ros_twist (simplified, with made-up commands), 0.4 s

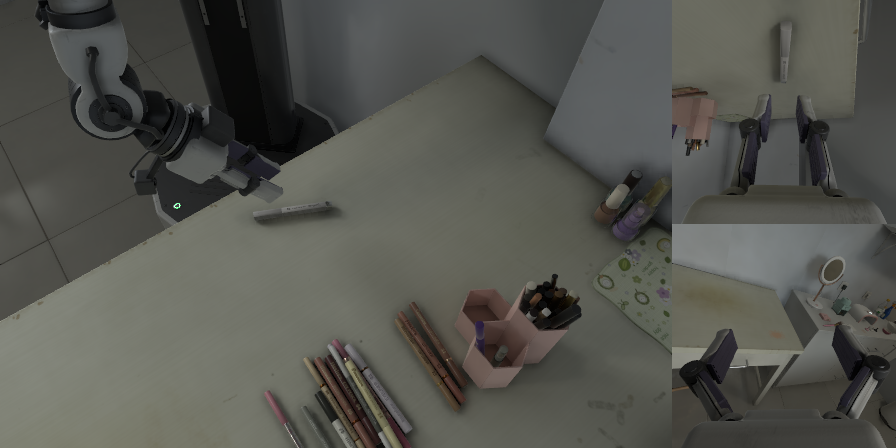R 564 -303 341, 91 41 -7, 40 -81 43, 96. L 493 246 80, -20 62 -76, -95 -30 0, 27. Camera 894 414 607, -55 -11 -83, -16 99 -3

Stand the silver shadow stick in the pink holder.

right_twist: {linear: {x: 0.000, y: 0.000, z: 0.000}, angular: {x: 0.00, y: 0.00, z: 0.00}}
right_gripper: {position: 0.096}
left_twist: {linear: {x: 0.002, y: 0.002, z: -0.094}, angular: {x: 0.01, y: -0.02, z: 0.02}}
left_gripper: {position: 0.027}
